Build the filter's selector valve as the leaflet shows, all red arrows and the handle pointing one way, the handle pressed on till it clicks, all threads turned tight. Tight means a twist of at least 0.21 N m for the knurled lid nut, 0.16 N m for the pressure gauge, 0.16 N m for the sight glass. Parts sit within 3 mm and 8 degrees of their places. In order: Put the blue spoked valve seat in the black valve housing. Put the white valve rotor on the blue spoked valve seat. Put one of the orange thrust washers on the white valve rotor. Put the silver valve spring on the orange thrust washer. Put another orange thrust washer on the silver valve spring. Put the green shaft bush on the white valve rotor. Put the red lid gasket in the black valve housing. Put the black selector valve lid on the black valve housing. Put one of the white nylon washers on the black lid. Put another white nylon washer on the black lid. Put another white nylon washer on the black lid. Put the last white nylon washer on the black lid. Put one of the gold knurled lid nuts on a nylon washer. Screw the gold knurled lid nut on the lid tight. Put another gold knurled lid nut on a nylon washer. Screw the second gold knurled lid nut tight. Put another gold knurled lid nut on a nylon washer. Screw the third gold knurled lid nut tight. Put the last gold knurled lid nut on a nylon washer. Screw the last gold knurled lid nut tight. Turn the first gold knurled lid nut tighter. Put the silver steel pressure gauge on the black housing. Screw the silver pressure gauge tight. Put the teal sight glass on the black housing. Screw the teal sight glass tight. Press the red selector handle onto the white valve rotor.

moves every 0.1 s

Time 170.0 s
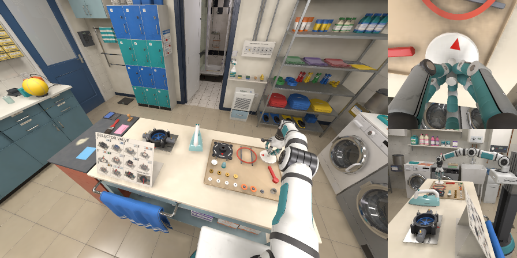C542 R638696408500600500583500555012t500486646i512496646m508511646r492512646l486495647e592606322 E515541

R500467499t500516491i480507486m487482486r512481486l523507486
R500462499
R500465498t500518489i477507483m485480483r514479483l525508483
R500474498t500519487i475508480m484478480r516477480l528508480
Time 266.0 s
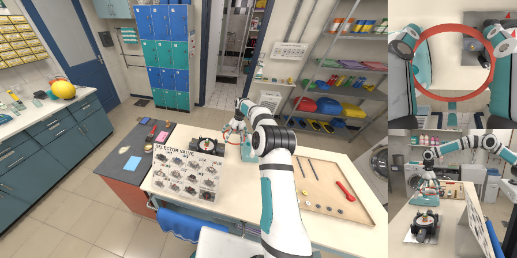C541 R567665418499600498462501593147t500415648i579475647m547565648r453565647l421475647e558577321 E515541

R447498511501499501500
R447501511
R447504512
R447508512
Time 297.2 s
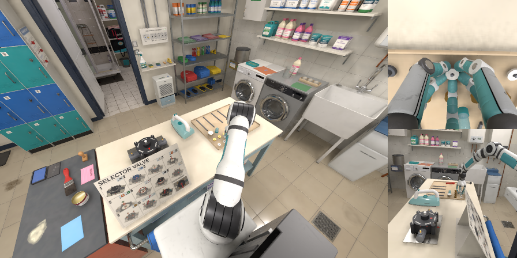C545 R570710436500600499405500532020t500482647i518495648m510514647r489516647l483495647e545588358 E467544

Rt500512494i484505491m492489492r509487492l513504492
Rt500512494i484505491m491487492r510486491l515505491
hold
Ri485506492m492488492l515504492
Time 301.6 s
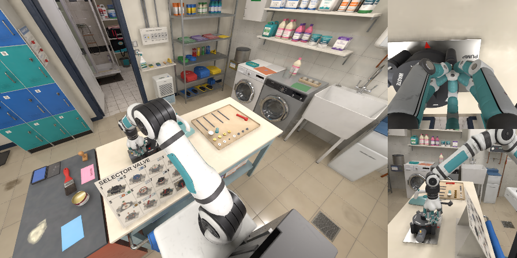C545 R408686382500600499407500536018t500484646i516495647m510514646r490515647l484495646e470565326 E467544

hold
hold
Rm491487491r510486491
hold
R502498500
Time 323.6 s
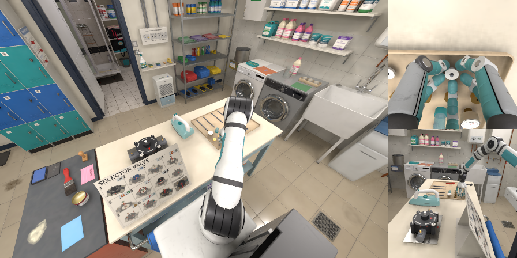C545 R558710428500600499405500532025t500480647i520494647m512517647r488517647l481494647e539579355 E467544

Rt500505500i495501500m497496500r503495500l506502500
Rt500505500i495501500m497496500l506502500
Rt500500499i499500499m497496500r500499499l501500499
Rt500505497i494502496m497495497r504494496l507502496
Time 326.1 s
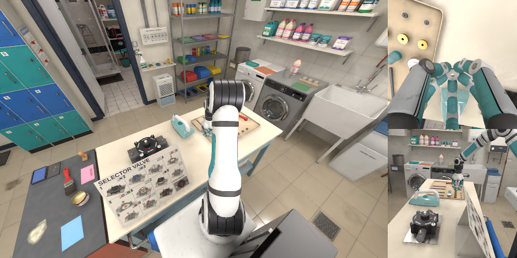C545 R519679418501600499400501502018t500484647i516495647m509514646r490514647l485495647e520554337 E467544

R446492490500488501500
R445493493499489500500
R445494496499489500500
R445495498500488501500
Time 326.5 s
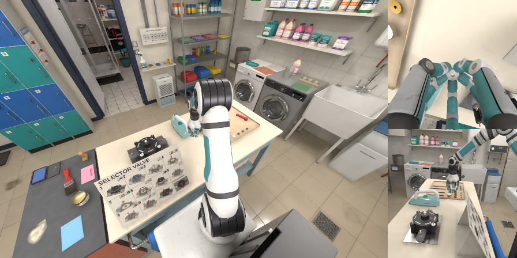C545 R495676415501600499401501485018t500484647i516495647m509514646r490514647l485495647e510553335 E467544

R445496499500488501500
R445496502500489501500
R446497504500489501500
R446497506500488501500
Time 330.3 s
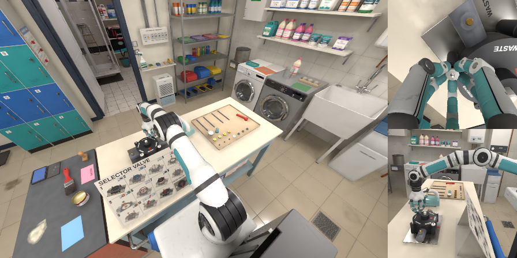C545 R416691427501600499421500439021t500482647i517494647m511515646r489516647l483495647e472595349 E467544

Rt500499499m500500499r500500499l500499499
Rt500499499i501500499m500501499r499500499l500499499
Rt500495499i505499499m503504499r497504499l496498499
Rt500493500i507498500m504506501r496506500l493497500
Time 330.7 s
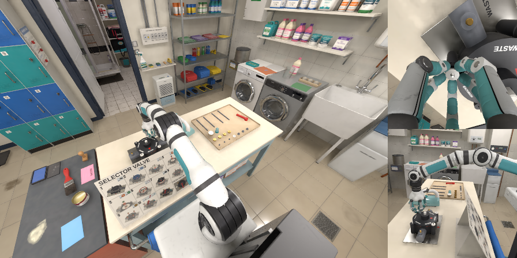C545 R416691427501600499421500439026t500479646i520494646m512517645r487517646l481493646e472595349 E467544

Rt500495500i506498500m504504501r497504500l494498500
Ri503499500m502502501l497499500
hold
Rr500499500
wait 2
R501489499m500499500r501500500l501501500
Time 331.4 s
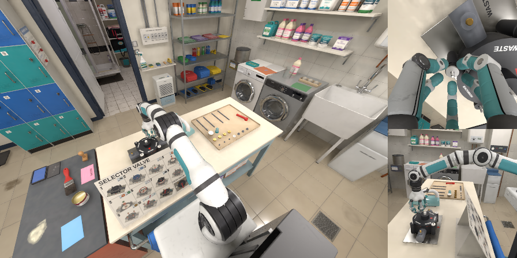C545 R416691427501600499421500439033t500475646i524493646m514520646r485520646l477492646e472595349 E467544

R504480499t500504499i495501499m497495498r504496498l505502498
R517476498t500501500i500500501m500499500r501500500l500501500
R532479496500501500500t500502499i498500499m498498499r502498499l502501499
R545484495500503500500t500498501i501499501m501502501r499501501l498499501
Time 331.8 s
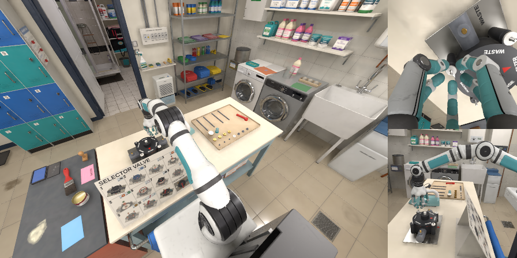C545 R423683426501600499421500439029t500477646i522493646m513518646r487518646l479493646e476585347 E467544

R553490494500505500500r499501501
R556495493500508500500i501500501
R556496493500509500500
R556497493500510499500
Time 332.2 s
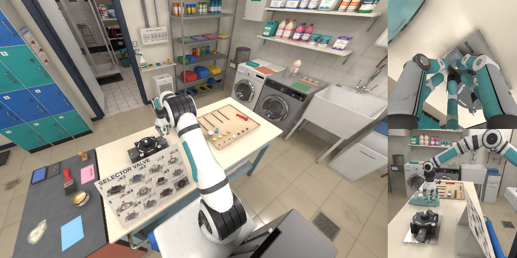C545 R445680424500600500415500448031t500476647i523493647m514519646r486519647l478492646e487570344 E467544

R556498493499510499500
R556499494499510500500
R556500495500511500500
R556500496500511499500
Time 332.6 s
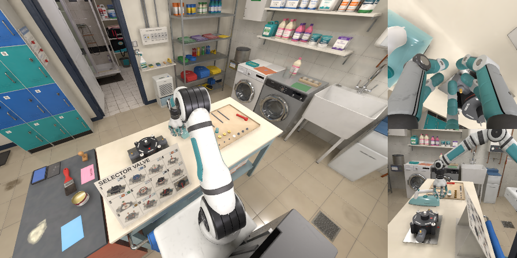C545 R469680422500600499408500462031t500476647i523493647m514519646r486519647l478492646e498562341 E467544

R556500498500510499500
R555500500500510500500
R555501500500510500500
R556501502500510499500
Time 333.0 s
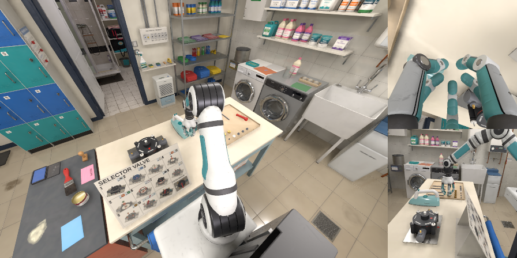C545 R492681422500600499403500476031t500476647i523493647m514519646r486519647l478492646e509558341 E467544

R556501504500510499500
R555501505500511500500
R555502506500511500500
R555503508500510499500
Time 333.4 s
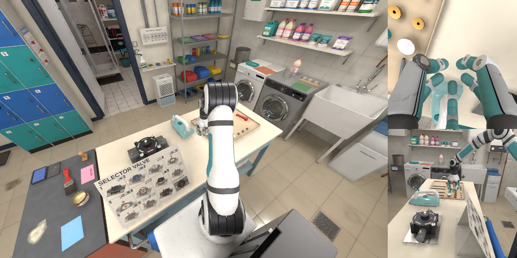C545 R516682424500600499400499492031t500476647i523493647m514519646r486519647l478492646e519559342 E467544

R554503510500510499500
R553503512500510500500
R553503513500510500500
R553504514500511499500
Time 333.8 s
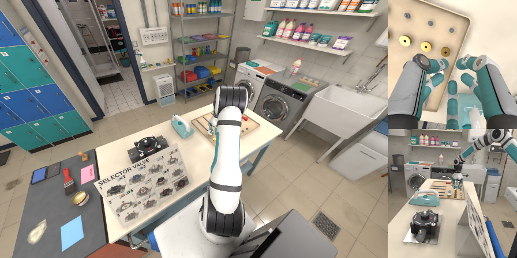C545 R539684430499600499400499507031t500476647i523493647m514519646r486519647l478492646e529564347 E467544

R553505515500511499500
R552506515500510499500
R552508514501510499500
R551512514501509500500
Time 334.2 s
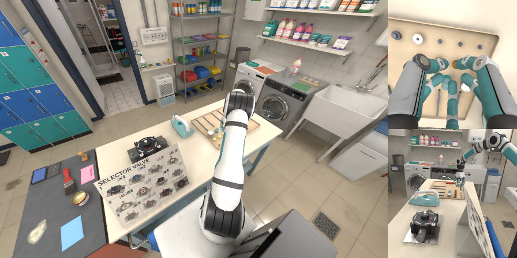C545 R562687437500600498403500522031t500476647i523493647m514519646r486519647l478492646e539574352 E467544

R548517513501508500500
R541524511500506499500
R532528509500503499500
R519527505
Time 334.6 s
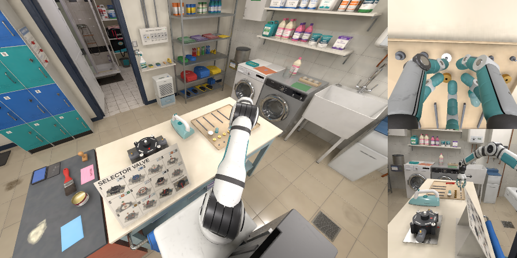C545 R579697442499600498405500531031t500476647i523493647m514519646r486519647l478492646e548590357 E467544

R508522501501501500500
R501512499
R499503498501500499500
hold
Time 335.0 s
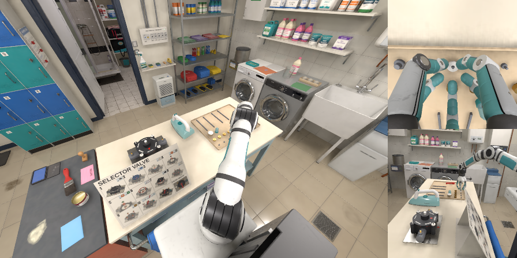C545 R582703443500600499405500531031t500476647i523493647m514519646r486519647l478492646e550594358 E467544

hold
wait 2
R499499499
R498498499
hold
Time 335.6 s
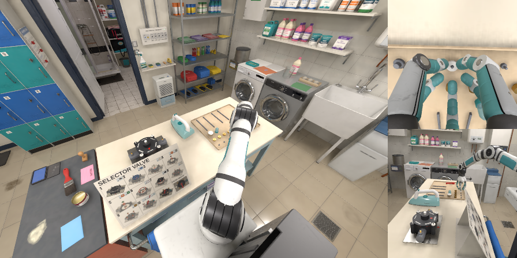C545 R581703443500600499405500531031t500476647i523493647m514519646r486519647l478492646e549594358 E467544

hold
hold
R499506499
R499513499
R499516499
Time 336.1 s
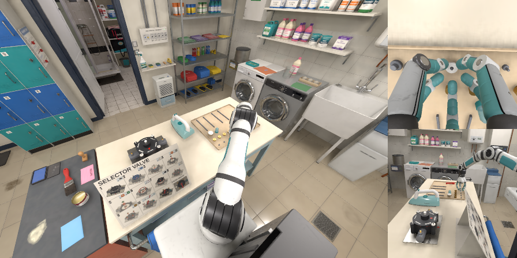C545 R581705443500600499405500531031t500476647i523493647m514519646r486519647l478492646e549596359 E467544

R500515499
R500510498
hold
hold
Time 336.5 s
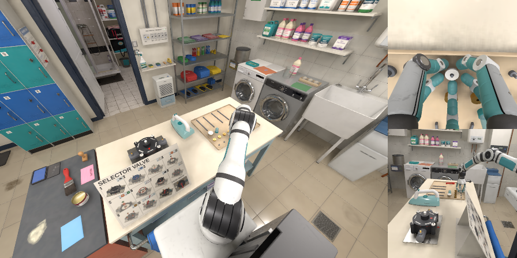C545 R581711443500600499405500531031t500476647i523493647m514519646r486519646l478492646e550599360 E467544

Rt500502500i498500500m499499500r500499500l501501500
Rt500505500i495501500m497496500r503496500l504502500
hold
Rt500505500i495502500m497496500l504502500
Rt500505500i495502500m497496500r503496500l504501500
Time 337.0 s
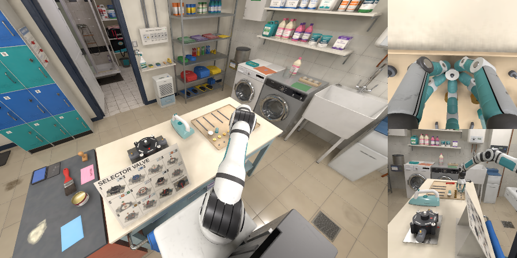C545 R581710443500600499405500531022t500481647i518494647m511515647r489516647l482494646e550599360 E467544

Rt500505500i495502500m497496500r503496500l504501500
Rt500500499i499500500m497496500r500500499l505501500
Rt500504498i495502497m498496497r503496497l504501498
Rt500508495i490504494m494492494r506491494l509503494
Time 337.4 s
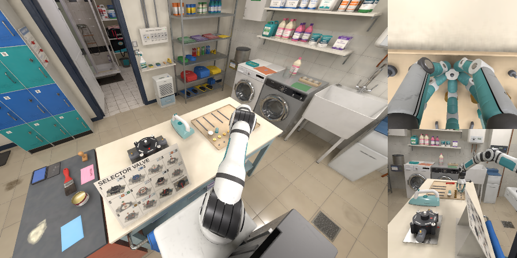C545 R581710443500600499405500531020t500482647i516494647m510514647r489515646l483495647e550599360 E467544

Rt500512494i484506491m491488491r509487492l514505491
Rt500512494i485505491m491487491r509487491l515505491
hold
Rr509487492
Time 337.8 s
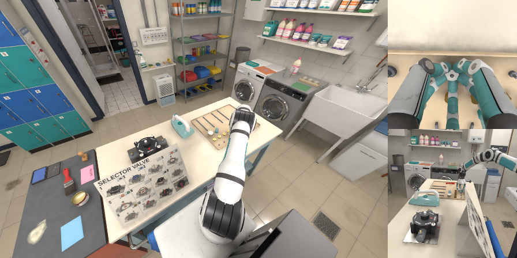C545 R581711443500600499405500531017t500483646i515494646m509514646r491515646l483495646e550599360 E467544

Rr508486492
Ri487506492m493488492
R499497499
R499490499
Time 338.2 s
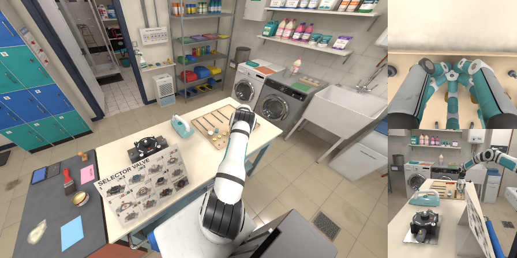C545 R581710443500600499405500531017t500483646i515495646m509514646r490515646l483495646e550599360 E467544

R499481499
R497471498
R491464497500501500500
R480460495500502500500r507486491
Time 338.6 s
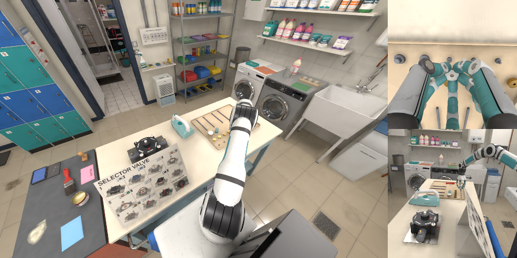C545 R578697443500600499405500532017t500483646i515495646m509514646r490515646l483495646e548591358 E467544

R469461493500504500500
R459467492500505500500
R452474491500507501500
R449480490499508501500r506486492
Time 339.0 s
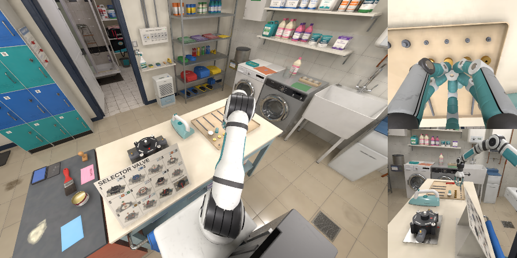C545 R563686440500600500408500539017t500483647i515495646m509513646r490515646l483495646e539576353 E467544

R448484489499509500500
R446489489500509500500
R445491489500509501500
R445492489500509501500
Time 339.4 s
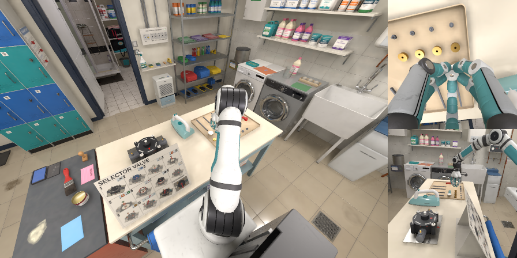C545 R537680435500600499415500553017t500483647i515495646m509513646r489514646l483495646e529567349 E467544

R445493490500509500500m494488493
R445494489500509500500
R445494489499509501500
R446494489499509501500
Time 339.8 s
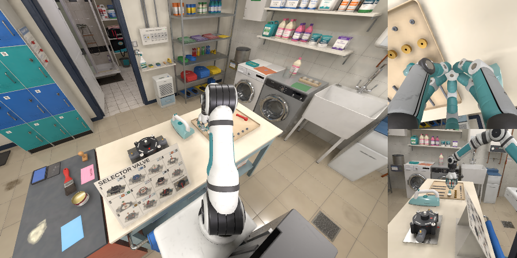C545 R514678431500600499423501564017t500483647i515495646m509513646r489514646l483495646e519562345 E467544

R446494490500509501500
R445495489500508500500
R445496489500508500500
R445496490500509501500
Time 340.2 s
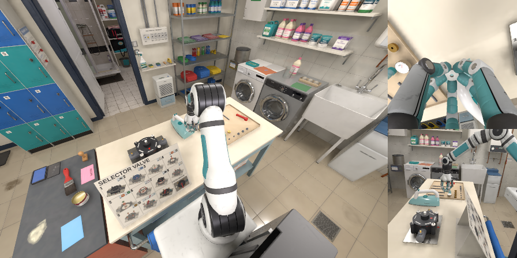C545 R490676426500600499432501573017t500483647i515495646m509513646r489514646l483495646e509560342 E467544

R446495490500509501500
R446496490500509501500
R446497490500509501500
R446497490500509500500
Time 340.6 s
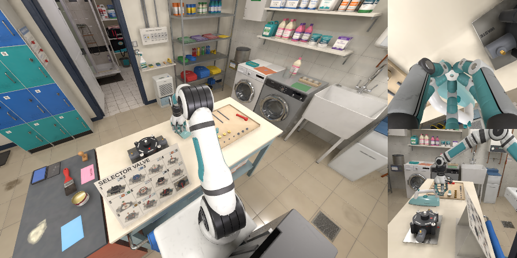C545 R466675422500600499442501582017t500483647i515495646m509513646r489514646l483495646e499561340 E467544

R446497490500509500500
R446498489500509501500
R446498489500509501500
R446499490500509501500
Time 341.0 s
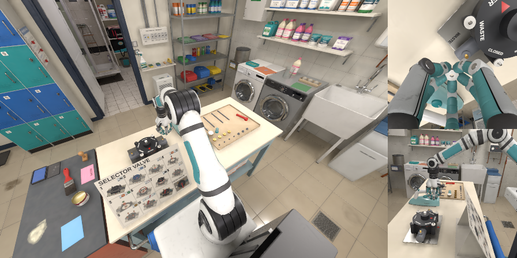C545 R443675418500600499454501589017t500483647i515495646m509513646r489514646l483495646e489564339 E467544

R446499490500509501500
R446499490500509500500
R446499490501509500500
R446501490501508501500t499511494i488506493m495488494l515506491
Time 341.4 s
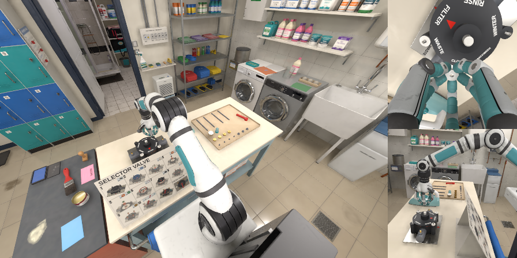C545 R419675413500600500467500594017t500483647i515495646m509513646r489514646l483495646e478571339 E467544

R447501490500507501500
R447503490500506501500
R448506491500505501500t499511494m494488493l515505491
R456512492
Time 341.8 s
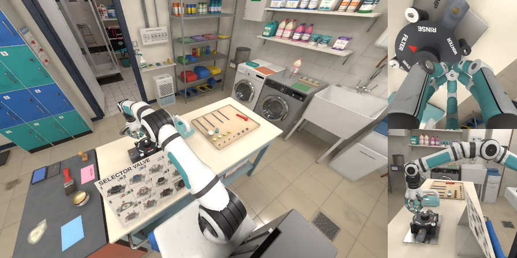C545 R396677409500600499475501597018t500483646i515495647m510513646r489514646l484496646e466584339 E467544

R467518493500501501500t499511494i487506492m493488492r508487492l515504491
R483521496
R496520499
R502512501
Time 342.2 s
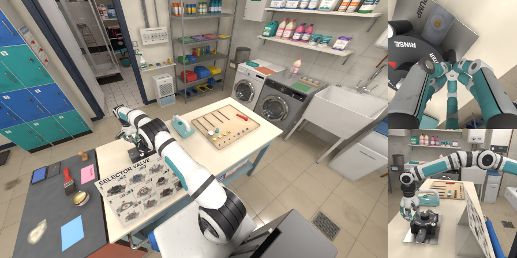C545 R389686408499600499475501597018t500483646i515495647m510513646r489514646l484495646e461596339 E467544

hold
R502499499
R502499499
hold
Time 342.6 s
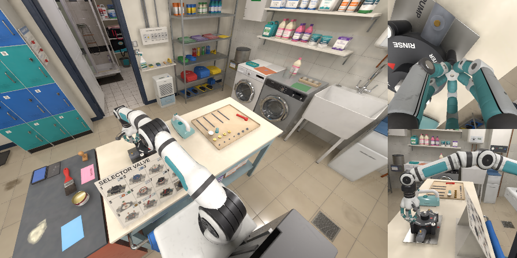C545 R389686408499600499475500597018t500483646i515495647m510513646r489514646l484495646e460596339 E467544

R502502500
R503506500
R503507500
R502507500
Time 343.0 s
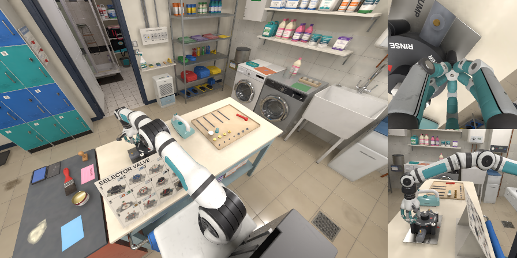C545 R389689408499600499475500597018t500483646i515495647m510513646r489514646l484495646e460597340 E467544

R501507499t499511494m492488492l515503491
R501507499
hold
hold
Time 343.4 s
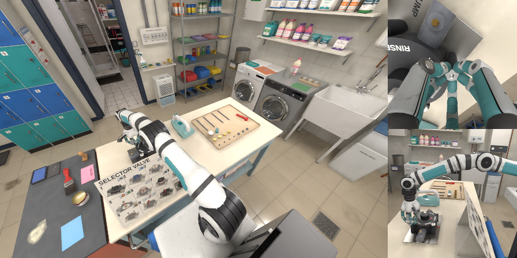C545 R389692408499600499475500597018t500483646i515495646m509513646r489514646l484494646e460599340 E467544

hold
Rt499509496i490504495m495491495r506491495l512504494
Rt500503498i497501498m498497498r502497498l504501498
Rt500499500i501500500m501500500r499500500l500499500
Rm501500500l500499500
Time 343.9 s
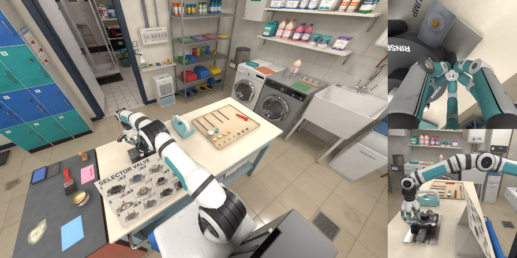C545 R389692408499600499475500597021t500482647i516495646m509515647r488516647l482494646e460599340 E467544

Rt500499500i501500500m501500500r500500499l500499500
Rt500499500i501500500m501500500l499500500
Rt500497499i503499499m502502499r499502499l497499499
Rt500494500i506498500m504505500r497505500l494498500
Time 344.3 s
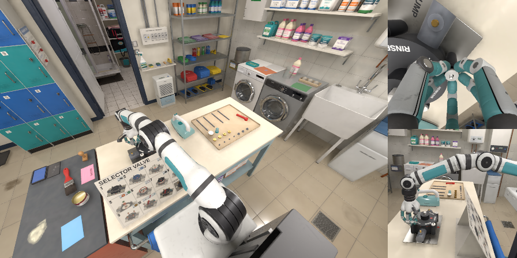C545 R389692408499600499475500597024t500480646i518494646m511516646r487517646l480494646e460599340 E467544

Rr496505500l493497500
R502499500r498504501l496498501
Rr500500501l497499501
Rm501500500r501499500
Rl498500501
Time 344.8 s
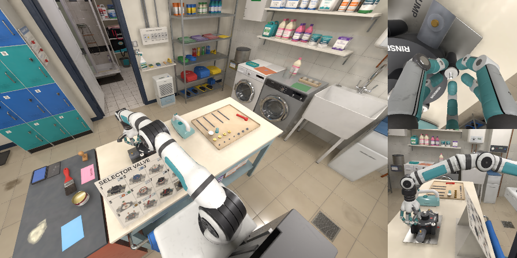C545 R389692408499600499475500597033t500475647i523493647m514520647r486520646l476492646e460599340 E467544

Ri501500500
Rl497500501
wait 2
R502489499t500498500i502499500m502502500r498502500l495499501
R503479499l494499501
R508468500t500498500i502499500l498499500
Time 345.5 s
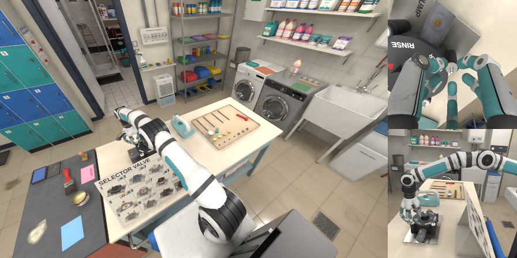C545 R390686408499600499475500597036t500474647i525492647m516521647r484521646l471491647e461596339 E467544

R516465499500498500500l502500500
R529466499500495500500
R541472499500493500500
R549479499500490500500
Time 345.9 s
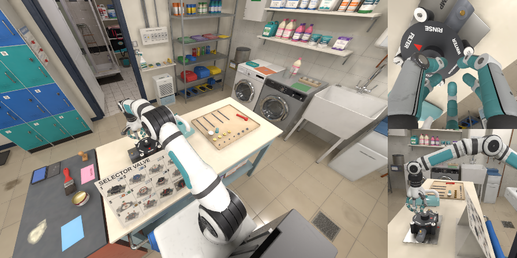C545 R403673408499600500467500595038t500473647i525492647m516522647r484522646l474491647e468579337 E467544

R553486498500487499500
R555491498499485499500
R556494499499485500500
R556497499500485500500
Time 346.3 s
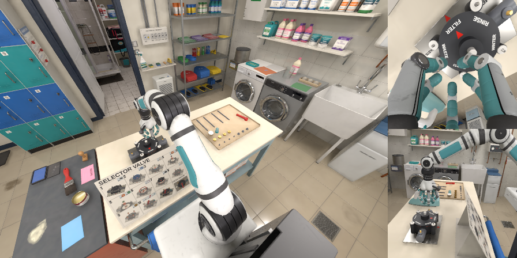C545 R423670408499600499450500587038t500473647i525492647m516522647r484522646l474491647e480565334 E467544

R556499499500484499500
R555499500500484499500
R555500502500484500500
R556500503500484500500
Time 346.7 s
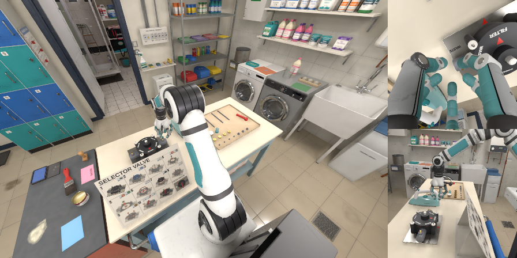C545 R450670409498600499429499570038t500473647i525492647m516522647r484522646l474491647e491556332 E467544

R556501504500484499500
R555501506500485499500
R555502507500485499500
R555502508500484499500
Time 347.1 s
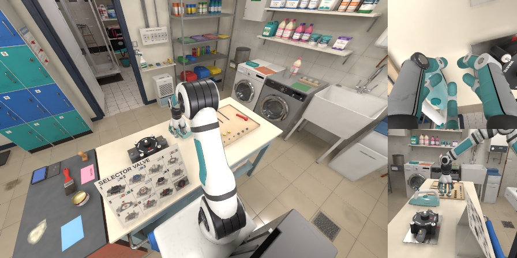C545 R470671411499600499416500554038t500473647i525492647m516522647r484522646l474491647e501553332 E467544

R554502510500484499500
R553503512500484500500
R553504513500484500500
R553504515500484499500
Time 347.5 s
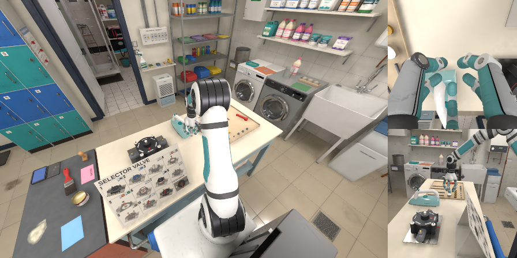C545 R496673417499600499405500530038t500473647i525492647m516522647r484522646l474491647e510553334 E467544

R552505516500485499500
R551506518500485500500
R551506519500484500500
R550507519501484499500
